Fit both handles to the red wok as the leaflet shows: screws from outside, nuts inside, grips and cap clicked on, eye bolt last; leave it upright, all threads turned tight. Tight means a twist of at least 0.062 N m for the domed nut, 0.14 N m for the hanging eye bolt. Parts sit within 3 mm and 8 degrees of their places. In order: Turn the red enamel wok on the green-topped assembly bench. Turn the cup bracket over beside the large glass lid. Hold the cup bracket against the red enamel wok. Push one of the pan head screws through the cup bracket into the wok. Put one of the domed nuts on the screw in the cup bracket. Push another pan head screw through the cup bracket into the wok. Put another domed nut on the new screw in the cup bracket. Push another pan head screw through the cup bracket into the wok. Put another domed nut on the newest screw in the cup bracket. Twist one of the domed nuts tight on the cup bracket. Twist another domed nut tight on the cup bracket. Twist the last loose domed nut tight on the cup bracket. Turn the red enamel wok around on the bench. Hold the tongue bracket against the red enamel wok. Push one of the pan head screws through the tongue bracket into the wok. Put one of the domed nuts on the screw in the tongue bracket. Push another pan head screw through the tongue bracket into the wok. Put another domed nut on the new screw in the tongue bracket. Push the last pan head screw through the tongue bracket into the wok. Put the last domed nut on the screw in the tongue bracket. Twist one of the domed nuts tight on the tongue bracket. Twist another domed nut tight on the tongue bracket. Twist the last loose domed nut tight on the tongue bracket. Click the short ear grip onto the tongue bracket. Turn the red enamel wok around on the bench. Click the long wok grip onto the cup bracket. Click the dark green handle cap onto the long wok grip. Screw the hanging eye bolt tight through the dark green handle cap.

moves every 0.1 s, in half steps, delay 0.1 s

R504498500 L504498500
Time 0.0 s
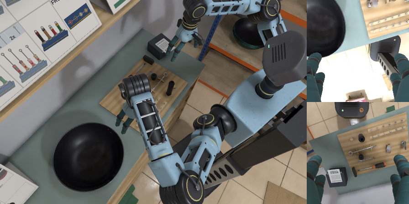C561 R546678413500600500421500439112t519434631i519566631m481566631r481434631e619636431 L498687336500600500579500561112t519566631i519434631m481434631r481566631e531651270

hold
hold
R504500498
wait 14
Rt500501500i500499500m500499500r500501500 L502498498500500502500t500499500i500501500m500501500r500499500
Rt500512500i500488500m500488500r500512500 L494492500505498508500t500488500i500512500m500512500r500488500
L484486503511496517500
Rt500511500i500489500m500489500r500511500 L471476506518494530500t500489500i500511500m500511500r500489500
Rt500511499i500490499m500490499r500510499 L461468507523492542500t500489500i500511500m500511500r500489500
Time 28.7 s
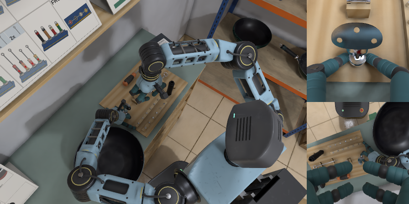C561 R509678356500600500419500441013t519485609i519515609m481515609r481485609e583636372 L482766373529587541582500442022t519519631i519480632m481410617r481590617e459691279

Li500504497m500495495r500505495
Lt500498499
Lt500496499i500506497r500500499
Lt500495498i500507497m500500499
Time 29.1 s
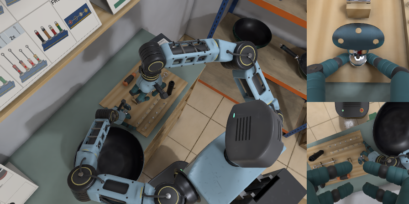C561 R509678356500600500419500441013t519485609i519515609m481515609r481485609e583636372 L482766373529587541582500442023t519520632i519480631m481406613r481593614e460691279

Lt500494498i500509497m500502501r500499501
L502496498
L502492500t500499500i500502501m500503503r500499501
L502486500t500498500i500504501r500498502
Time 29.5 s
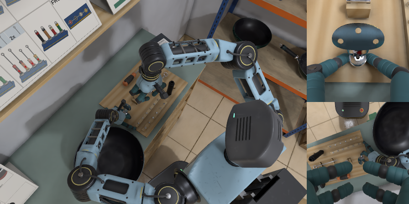C561 R509678356500600500419500441013t519485609i519515609m481515609r481485609e583636372 L482766373529587541582500442023t519519631i519480630m481408615r481592615e459691279

L502480500t500497500i500506502
L504474498t500495500i500508501
L504470498t500494499i500510499
L504462500t500493498i500511496r500501500
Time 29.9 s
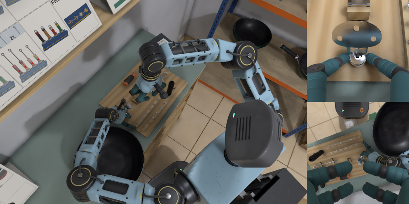C561 R509678356500600500419500441013t519485609i519515609m481515609r481485609e583636372 L482764373529587541582500442023t519519632i519480633m481409616r481591616e459690278

L502458500
L502458500
L502464498t500499499i500501498
L504476498t500499498i500500498
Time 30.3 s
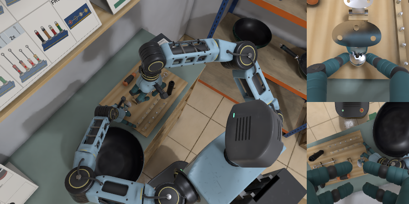C561 R509678356500600500419500441013t519485609i519515609m481515609r481485609e583636372 L482758373529587541582500442022t519519632i519480633m481409616r481592616e459688277

Lt500498497i500499497r500500499
L504494500t500497497i500501497
Lt500496499i500505497
Li500509497
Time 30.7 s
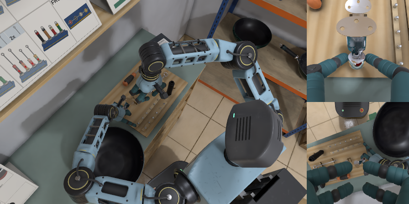C561 R509678356500600500419500441013t519485609i519515609m481515609r481485609e583636372 L482755373529587541582500442025t519519630i519478631m481409616r481592616e458687277

hold
Lt500501503i500507502m500510507r500496504
Li500507502m500516511r500489509
Lt500499503i500507502r500491508
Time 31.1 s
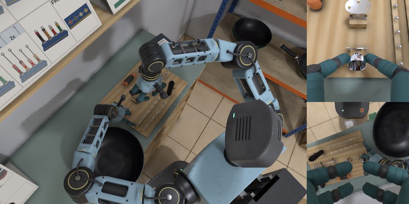C561 R509678356500600500419500441013t519485609i519515609m481515609r481485609e583636372 L482755373529587541582500442023t519519631i519479630m481410617r481591616e458687277

Lt500496500i500509500m500517509r500488508
Lt500494498i500509498m500518508r500483510
Lt500492495i500508496m500518507r500484509
Lt500492493i500504497m500519506r500484507
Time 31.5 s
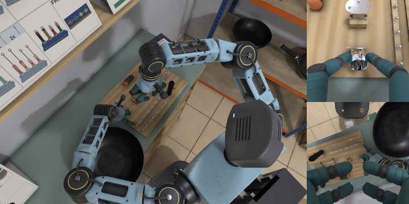C561 R509678356500600500419500441013t519485609i519515609m481515609r481485609e583636372 L482755373529587541582500442023t519520633i519481634m481430629r481577627e458687277

Lt500492493i500501497m500516504r500489504
Lt500491493i500501497m500513502r500492502
Lt500494497i500504497m500510501r500492502
hold
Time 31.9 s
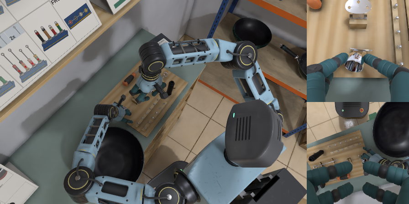C561 R509678356500600500419500441013t519485609i519515609m481515609r481485609e583636372 L482755373529587541582500442022t519516628i519477632m481448635r481562633e458687277

hold
L496494496496506506500
L489488493489514513500
L479478488480524522500
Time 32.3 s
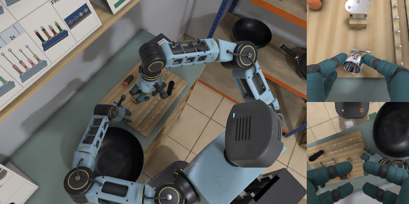C561 R509678356500600500419500441013t519485609i519515609m481515609r481485609e583636372 L482755373529587540581500442021t519514627i519476631m481455635r481556635e458687277

L471472486473534530500e508466547
L465468485467540533500e512460551
L465470485465542535500e515458559
L473478488465536535500e521466564
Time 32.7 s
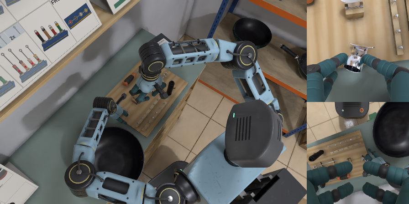C561 R509678356500600500419500441013t519485609i519515609m481515609r481485609e583636372 L478752370521594525571503429021t519514627i519476631m481455635r481556635e459682282

L481486490467526533500
L490496495473514530500
L498500498480506524500
hold
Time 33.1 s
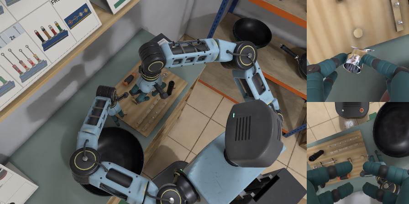C561 R509678356500600500419500441013t519485609i519515609m481515609r481485609e583636372 L473750368509599507558501419021t519514627i519476631m481455635r481556635e462678291

hold
L502500498
L502500498500500502500
hold
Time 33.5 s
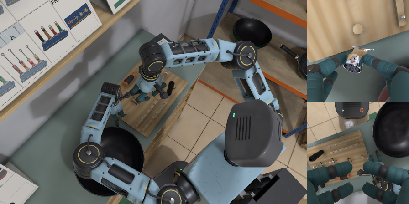C561 R509678356500600500419500441013t519485609i519515609m481515609r481485609e583636372 L473750368500600500557500418021t519514627i519476631m481455635r481556635e464677294

hold
L497498508500492500500
L493498517500484500500
L483498533500470500500
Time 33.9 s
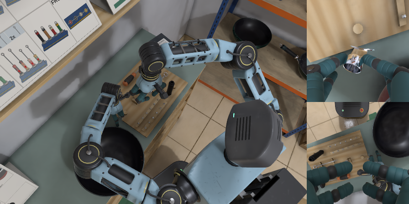C561 R509678356500600500419500441013t519485609i519515609m481515609r481485609e583636372 L473750368500600500557500418021t519514627i519476631m481455635r481556635e464677294

L479496542500462500500
L476498544500458500500
L477498538500462500500
L482502521502474502500
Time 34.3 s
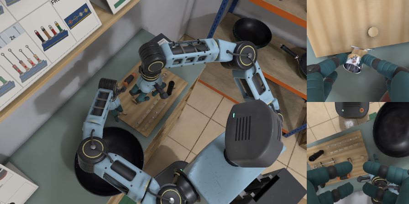C561 R509678356500600500419500441013t519485609i519515609m481515609r481485609e583636372 L469750374501600499571499430021t519514627i519476631m481455635r481556635e466678299

L486506505502484502500
L487510489500494502500
L486512481498498502500
L482512474496500504500
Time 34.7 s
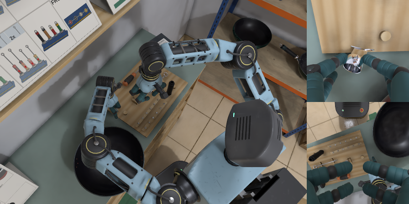C561 R509678356500600500419500441013t519485609i519515609m481515609r481485609e583636372 L466751376500600500579500439021t519514627i519476631m481455635r481556635e468679301

L482512472494500505500
L480516472491500507500
L482520472491500509500
L484524475489500509500t500508506m500506499r500493500
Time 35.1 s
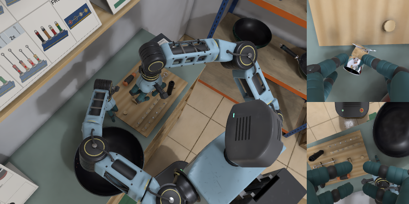C561 R509678356500600500419500441013t519485609i519515609m481515609r481485609e583636372 L463753373498600497579500439020t519513626i519477631m481455635r481556635e467679300

L486526477489500509500t500508506r500493501
L488530479489500509500t500506504m500506499r500493501
L489530483489500509500m500506499r500493500
L493528487491500507500t500499500m500506499
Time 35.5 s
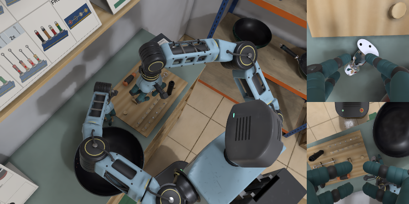C561 R509678356500600500419500441013t519485609i519515609m481515609r481485609e583636372 L460757369494599492579500439021t519519631i519482630m481460635r481551635e467681300

L497522490494500505500m500506498r500495499
L500514494m500505498r500494499
Lm500505498r500494499
Lm500504498r500493499
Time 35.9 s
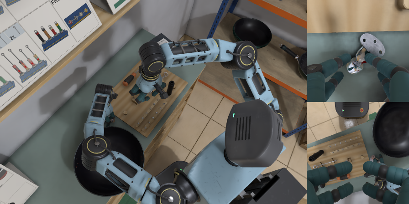C561 R509678356500600500419500441013t519485609i519515609m481515609r481485609e583636372 L458762367490599487579500439020t519518631i519482630m481467633r481544635e468682301

Lt500501500r500494499
Lt500502500r500494498
Lt500503500r500494498
Lt500516500i500489501m500502500r500493498
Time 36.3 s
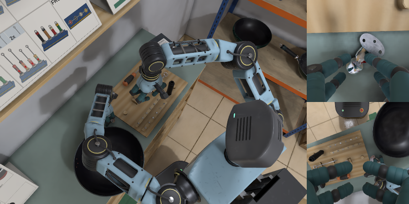C561 R509678356500600500419500441013t519485609i519515609m481515609r481485609e583636372 L459762366490599487579500439020t519518631i519482630m481471631r481537634e468682301

Lt500520499r500493498
Lt500521499i500490501
Lt500521498
Lt500511500
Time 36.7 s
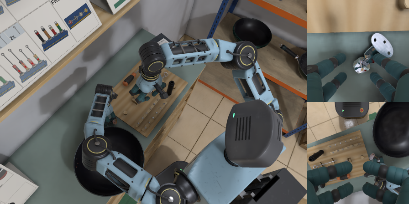C561 R509678356500600500419500441013t519485609i519515609m481515609r481485609e583636372 L458762367490599487579500439046t519535630i519472631m481473631r481528631e468683301

Lt500504501
Lt500500501
Lt500502500
Lt500504500
Lt500505500
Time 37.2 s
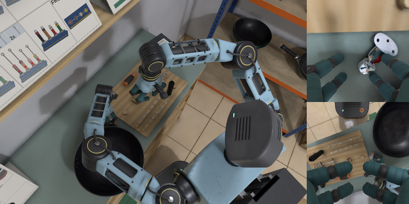C561 R509678356500600500419500441013t519485609i519515609m481515609r481485609e583636372 L458762366490599486579500439058t518545630i519471631m481473631r481527631e468683301

Lt500505500
Lr500499500
Lr500498500
hold
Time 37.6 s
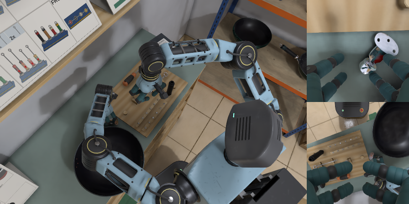C561 R509678356500600500419500441013t519485609i519515609m481515609r481485609e583636372 L458762366490599486579500439061t518548630i519471631m481473631r481528631e468683301

Lr500497499
L502492498r500496499
L502486498500500502500
L502480498497508508500
L502478498495516514500r500502500
L502480498490532525500
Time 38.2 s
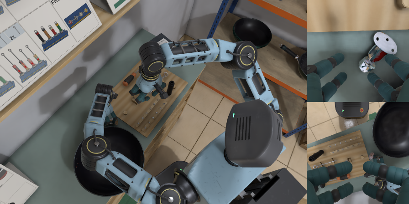C561 R509678356500600500419500441013t519485609i519515609m481515609r481485609e583636372 L458761366489599486579500439063t518550630i519471631m481473631r481525630e468682301

L502486498487542533500
L500492498483550541500r500501501
L500494498478554544500
L500496498474554544500
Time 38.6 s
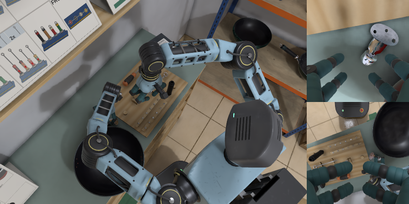C561 R509678356500600500419500441013t519485609i519515609m481515609r481485609e583636372 L458758366474595485567506426064t518551630i519471631m481473631r481526631e469679303

L500496498470552544500
L500500498471544540500
L500504498473538536500
L502510498482526525500
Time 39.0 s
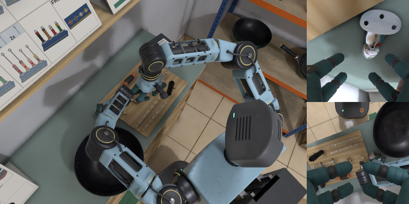C561 R509678356500600500419500441013t519485609i519515609m481515609r481485609e583636372 L457758366445582483537507408064t518551630i519471631m481473631r481527631e473677308

L502512498489514513500
L502510498496506506500
hold
hold
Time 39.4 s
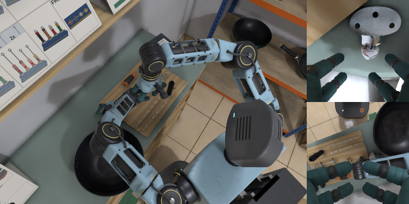C561 R509678356500600500419500441013t519485609i519515609m481515609r481485609e583636372 L456759366435574484526502404064t518551630i519471631m481473631r481527631e476678312

hold
hold
Lm500509501r500490501
hold
Lm500510500r500490500
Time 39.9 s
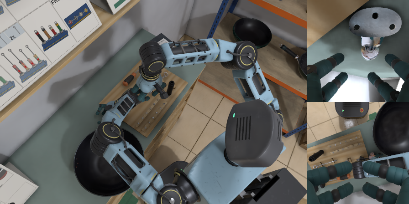C561 R509678356500600500419500441013t519485609i519515609m481515609r481485609e583636372 L456760366434574484526502403064t518551630i519471631m481477632r481523632e476678312

Lm500510499r500490499
hold
hold
hold
